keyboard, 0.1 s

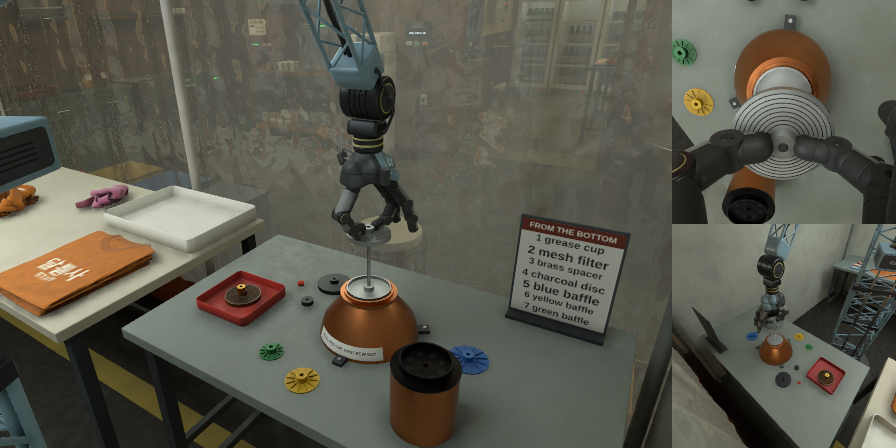R 54 432 901, 0 100 1, 86 -1 51, 16, tips 0 -21 157, 30 94 176, 0 18 159, -30 95 176. Camera 693, -1 42 91, 100 3 0

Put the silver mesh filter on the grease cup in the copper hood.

> f3 x15
